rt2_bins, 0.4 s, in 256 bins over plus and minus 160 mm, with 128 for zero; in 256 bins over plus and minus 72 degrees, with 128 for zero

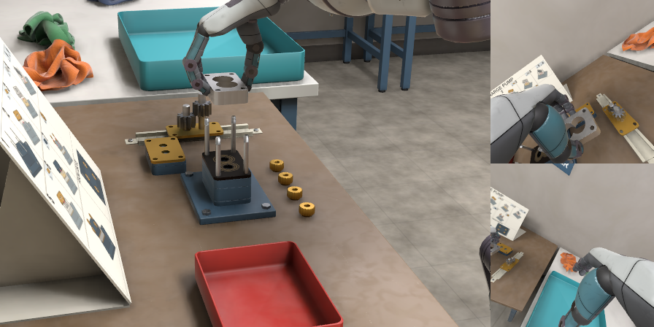R 545 -431 445, 0 0 -100, 100 0 0, 119, tips 21 -14 152, 30 130 154, 6 130 155. L 690 1 145, 3 1 -100, -99 -13 -3, 53, tips 22 -21 153, 34 -94 155, 9 -95 154. Camera 837 1342 585, -12 -91 -40, -99 13 1

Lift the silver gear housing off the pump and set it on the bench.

0 128 128 128 128 128 128 0 128 128 128 128 128 128 128 128 128 128 126 73 128 128 128 173 128 128 128 128 128 128 128 128 128
